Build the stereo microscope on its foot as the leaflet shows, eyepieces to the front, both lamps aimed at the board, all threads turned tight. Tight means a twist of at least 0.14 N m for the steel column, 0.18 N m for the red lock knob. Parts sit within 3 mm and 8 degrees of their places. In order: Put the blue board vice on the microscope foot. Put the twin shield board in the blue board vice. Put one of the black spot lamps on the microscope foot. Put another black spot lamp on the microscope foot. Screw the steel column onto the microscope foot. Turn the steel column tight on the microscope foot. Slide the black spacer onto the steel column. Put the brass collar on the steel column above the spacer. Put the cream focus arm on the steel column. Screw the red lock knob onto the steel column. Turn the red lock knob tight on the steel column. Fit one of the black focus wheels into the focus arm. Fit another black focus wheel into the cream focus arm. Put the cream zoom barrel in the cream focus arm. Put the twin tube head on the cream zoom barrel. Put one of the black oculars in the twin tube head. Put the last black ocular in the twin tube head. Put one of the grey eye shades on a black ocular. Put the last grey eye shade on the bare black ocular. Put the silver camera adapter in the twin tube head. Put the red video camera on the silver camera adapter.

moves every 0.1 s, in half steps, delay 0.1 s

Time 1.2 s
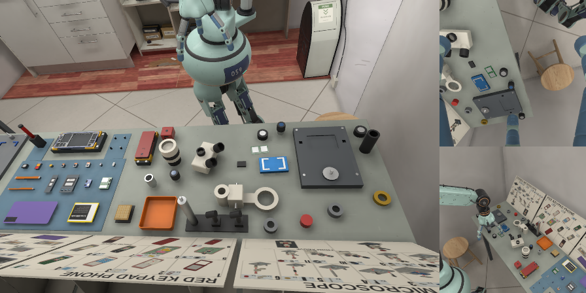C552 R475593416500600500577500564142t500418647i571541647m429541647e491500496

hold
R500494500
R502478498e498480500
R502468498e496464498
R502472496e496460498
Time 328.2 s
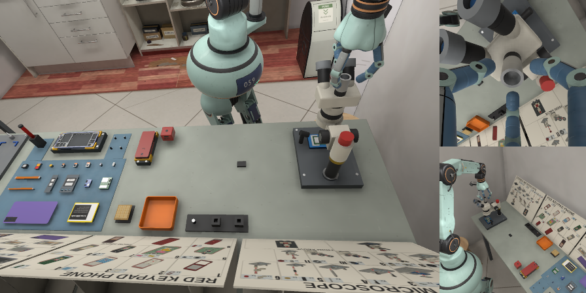C552 R561598372500600502521501402052t500465647i529517647m471517647e518505440

R440470508500530500500i503502500
R416488509500546500500
R400502511500558502500
R400516513500564502500
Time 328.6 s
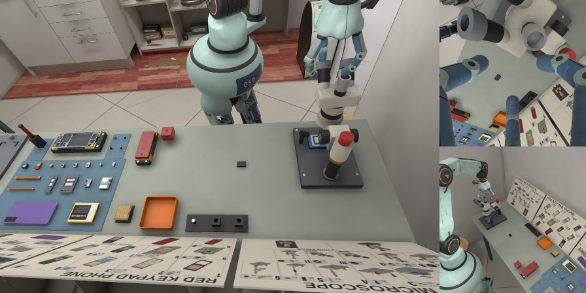C552 R547593373501600501494501400063t500460646i534520646m466520646e512501446

R408524513500566502500
R414530513500568502500
R422532511500568502500
R428534511500568502500
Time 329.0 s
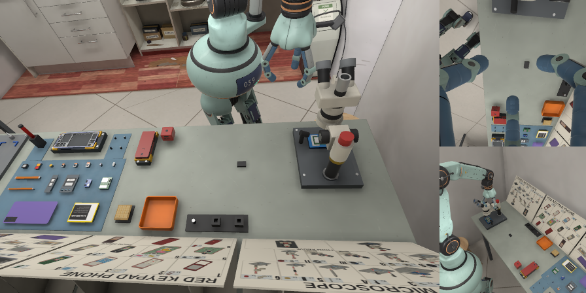C552 R527598377501600501446501416063t500460646i534520646m466520646e505498451

R432534511500568502500
R436534510500568502500
R436534510500568502500
R436534510500568502500
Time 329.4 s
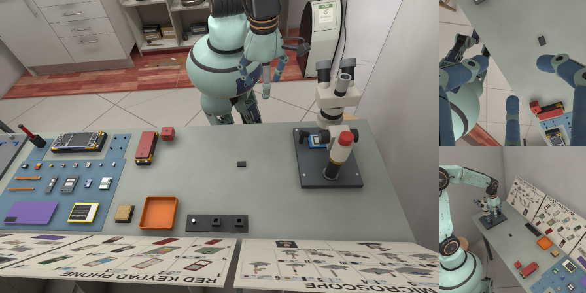C552 R512606379501600501411501455063t500460646i534520646m466520646e502497452

R434532511500568502500
R434532513500568502500
R434530511500566500500
R434530511500568500500
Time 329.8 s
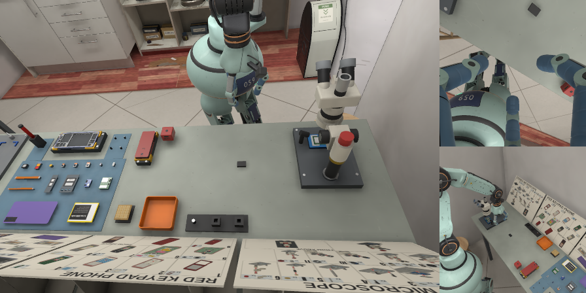C552 R497613382501600501400501505063t500460646i534520646m466520646e499497451

R434530511500568502500
R434530511500568502500
R434530513500568502500
R434530511500568502500
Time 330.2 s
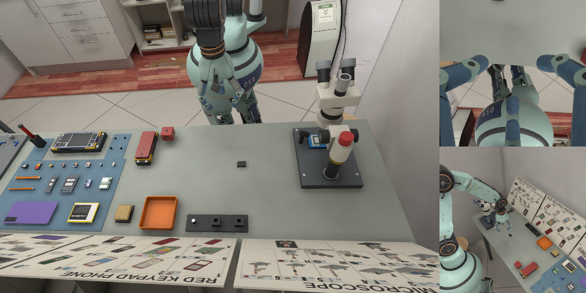C552 R483620385501600500417501555063t500460646i534520646m466520646e496498448

R436532510500568502500
R434534511500568502500
R432534513500568502500
R430534513500568502500
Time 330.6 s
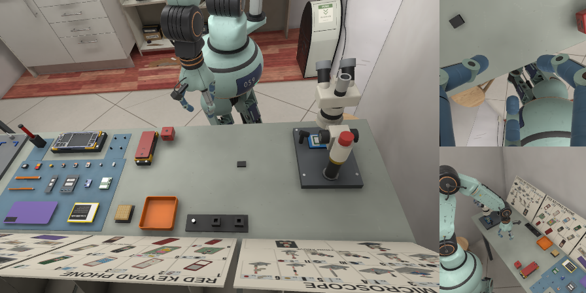C552 R468627387501600500456500590063t500460646i534520646m466520646e490500443

R428536513500568502500
R422538513500568502500
R416540515500568502500
R410542515500564500500
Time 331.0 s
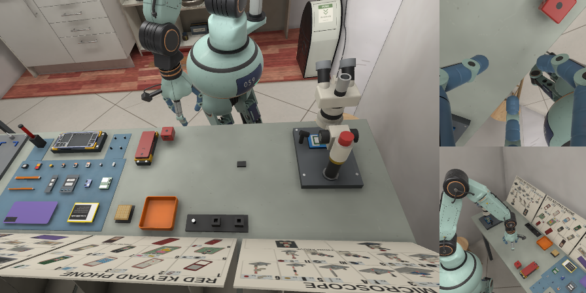C552 R452635390501600500507500600063t500460646i534520646m466520646e482503437

R406546517500560500500
R410550515500552502500
R420556515500544502500
R450554508500526502500
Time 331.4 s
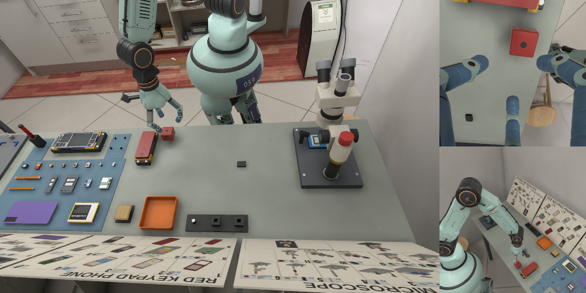C552 R432646394501600500548499588063t500460646i534520646m466520646e468510430

R480544502500510502500
R498526500
hold
hold
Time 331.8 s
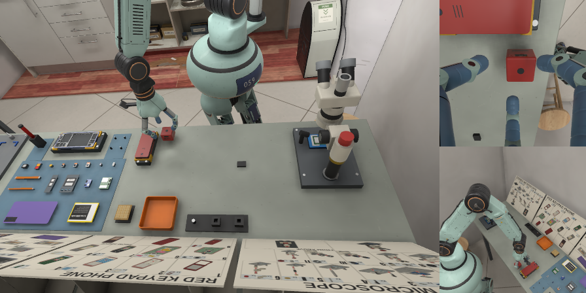C552 R428654395501600500556500583063t500460646i534520646m466520646e460516426

hold
R502492504
R504484508
R508482512500502502500
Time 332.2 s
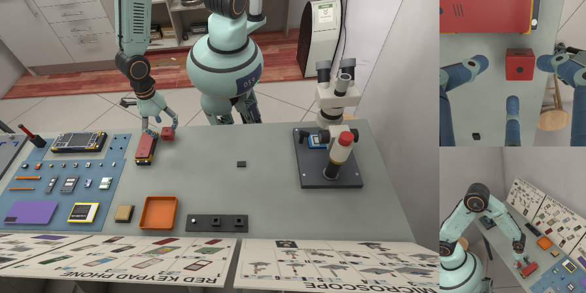C552 R428652395500600500555500583063t500460646i534520646m466520646e461515426

R508488514
R506506510
R502520504
R500516498
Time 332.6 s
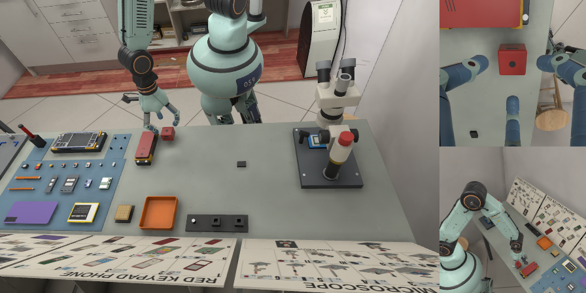C552 R430652398500600500556500583063t500460646i534520646m466520646e462513428

R498506498
hold
hold
R500514500
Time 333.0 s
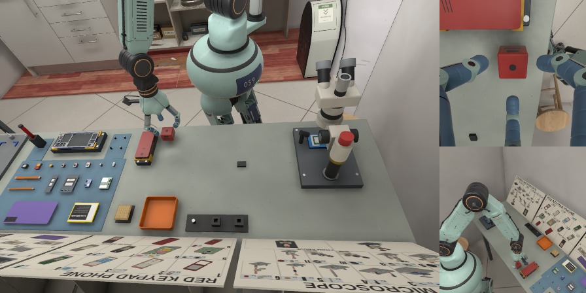C552 R429653398500600500556500583063t500460646i534520646m466520646e461515427

R500528500
R500536500
R500538500
R500530500
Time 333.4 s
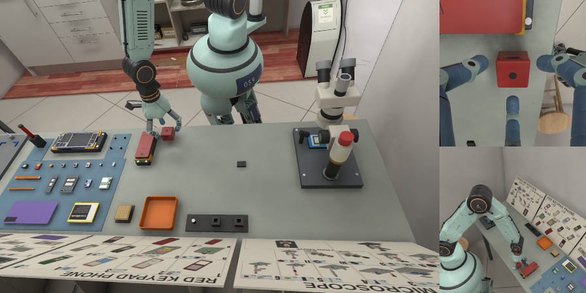C552 R429659398500600500556500583063t500460646i534520646m466520646e459518424

R500518500
R500508500
R500504500
hold
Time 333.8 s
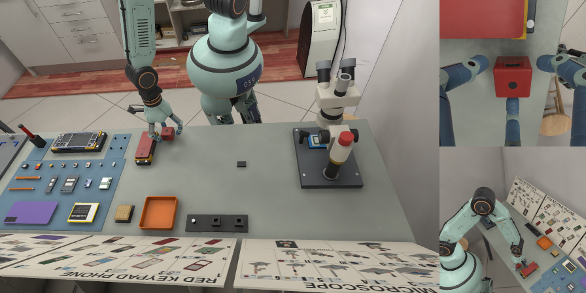C552 R429663398500600500556500583063t500460646i534520646m466520646e457521421

hold
Rt500505500i496498500m504498500
hold
Rt500505500i496498500m504498500
Rt500505500i496498500m504498500
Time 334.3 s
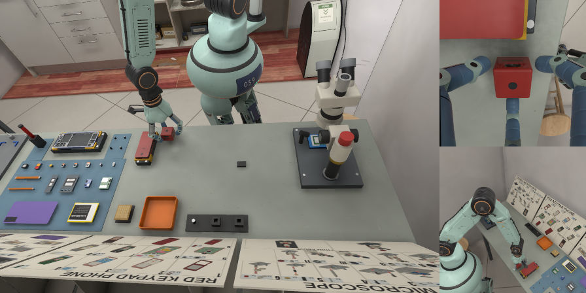C552 R429663398500600500556500583057t500464646i532518646m468518646e457521421

Rt500505500i496498500m504498500
Rt500505500i496498500m504498500
Rt500499500i496498500m504498500
Rt500499500i501500500m504497500
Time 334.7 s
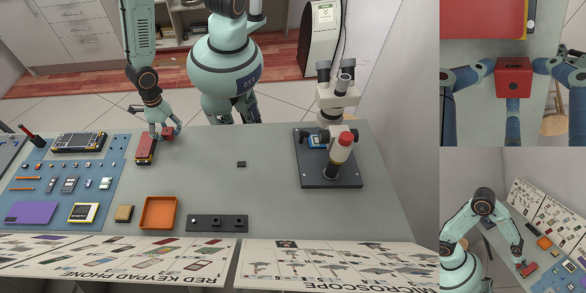C552 R429663398500600500556500583048t500469647i528517647m473516646e457521421

Rm504497500
Rt500502500i498498500m501499500
Rt500505498i493496498m504498498
Rt500508497i489493496m508495496
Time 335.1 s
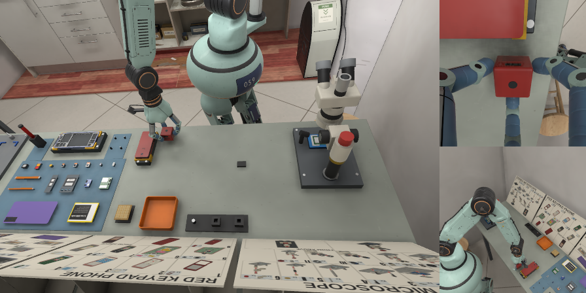C552 R429663398500600500556500583046t500468647i529517647m476514647e457521421

Rt500509497i488493496m510494496
hold
hold
R502476500
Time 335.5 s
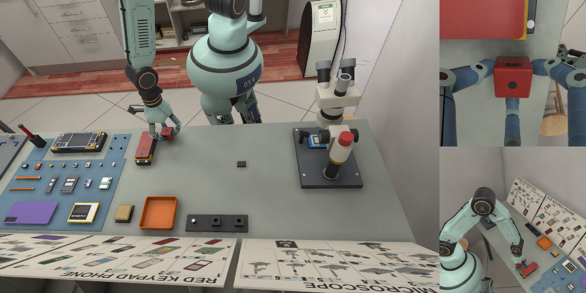C552 R429663398500600500556500583042t500469646i526516646m477513646e457521421

R510452500500498498500i490493496m509496497
R538438494500492498500
R566436487500486500500
R584440483500482500500
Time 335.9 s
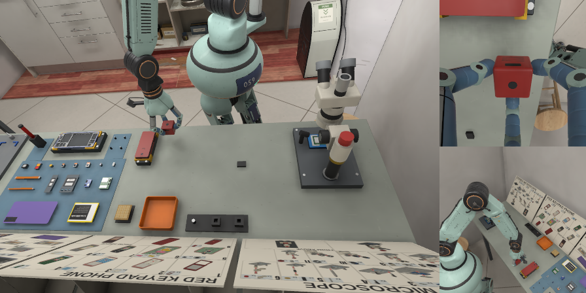C552 R435653397500600500553500585042t500469646i526516646m477513646e463515426

R592444481500478500500
R594446481500474500500
R592446483502470498500
R592444483500466498500
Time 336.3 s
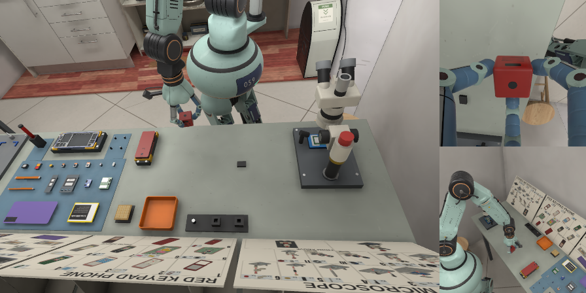C552 R455640392499600499537501593042t500469646i526516646m477513646e479506433

R592444483500464498500
R592444481500462498500
R592446481500460498500
R594446481500458498500
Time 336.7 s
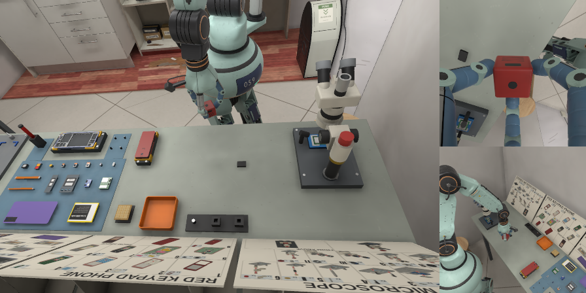C552 R475628388499600499510501600042t500469646i526516646m477513646e491500442

R594446483500458498500
R594446483500458498500
R594446483502458498500
R594446481502456498500
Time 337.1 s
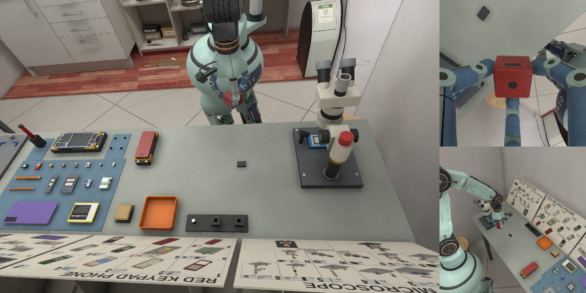C552 R495616385499600499478501598042t500469646i526516646m477513646e498497451

R594444481500456498500
R594442481500458498500
R592442483500460498500
R594444483500460498500
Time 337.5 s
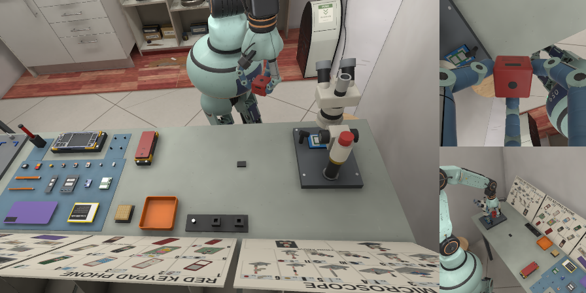C552 R515604381499600499448500586042t500469646i526516646m477513646e502496455

R594444483500462500500
R596448481500466500500
R598454481500470498500
R598460483502474498500
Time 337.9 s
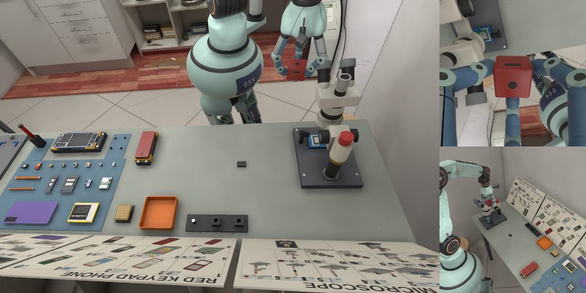C552 R536592377499600499427500569042t500469646i526516646m477513646e506497454

R600464483502478498500
R594474485500482498500
R580486487500486498500i490492496m508495497
R548506492500492498500
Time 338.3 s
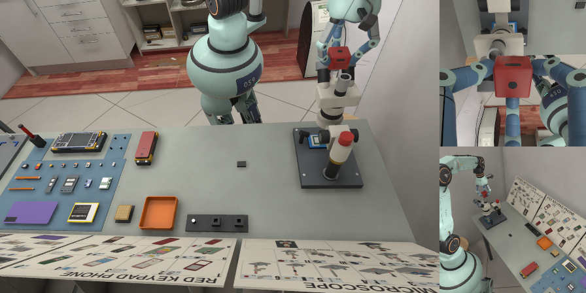C552 R557586373499600499417500556042t500469646i526516646m477513646e513500447

R520520496500496498500
R504516498
R500506500
hold
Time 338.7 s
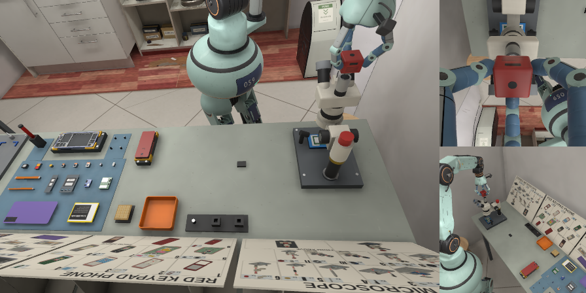C552 R562588372500600499416500554042t500469646i526516646m477513646e516503444

hold
R500502498
R500506498502502500500
R500508498
